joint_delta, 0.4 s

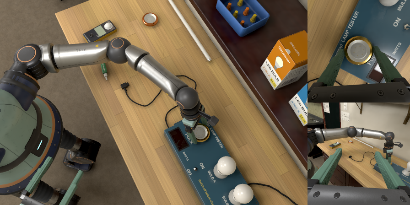R joints 56 23 1 124 -75 88 -3, 334 -74 348, 9 98 -16, 100 -8 3, 80. L joints 95 28 -88 55 -94 78 15, 653 230 74, 32 -6 -95, -21 -98 -1, 70. Torso joints 311. Camera 602 -160 1167, -12 38 -92, 95 31 1

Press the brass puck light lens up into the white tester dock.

R500499498496499500497500 L483502497504495483502491
